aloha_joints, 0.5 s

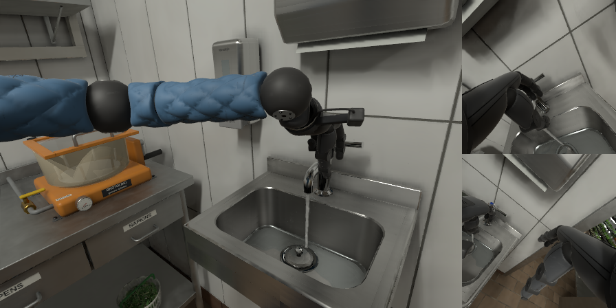R joints 85 38 -56 100 57 -98 50, 563 -199 1253, 0 0 -100, 100 0 0, 96, tips 17 -13 122, 29 106 124, 6 107 125, -18 107 121. L joints 81 10 -83 80 28 -77 83, 642 -3 1109, 27 -5 -96, -96 -13 -26, 47, tips 17 -17 123, 26 -78 125, 6 -82 125, -13 -40 66. Torso joints 473. Camera 172 -172 1316, 68 64 -35, 66 -75 -8
[1.412, 0.179, -1.452, 1.404, 0.485, -1.350, 1.445, 0.48, 0.017, -0.017, 0.123, 0.026, -0.078, 0.125, 0.006, -0.082, 0.125, -0.013, -0.040, 0.066, 1.485, 0.655, -0.986, 1.753, 1.002, -1.716, 0.877, 1.00, 0.017, -0.013, 0.122, 0.029, 0.106, 0.124, 0.006, 0.107, 0.125, -0.018, 0.107, 0.121, 0.473]

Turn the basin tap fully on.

[1.440, 0.303, -1.404, 1.790, 0.531, -1.613, 1.525, 0.46, 0.017, -0.017, 0.123, 0.026, -0.078, 0.125, 0.006, -0.077, 0.124, -0.013, -0.040, 0.066, 1.486, 0.654, -0.986, 1.750, 1.002, -1.715, 0.875, 1.00, 0.017, -0.013, 0.122, 0.029, 0.106, 0.124, 0.006, 0.107, 0.125, -0.018, 0.107, 0.121, 0.472]
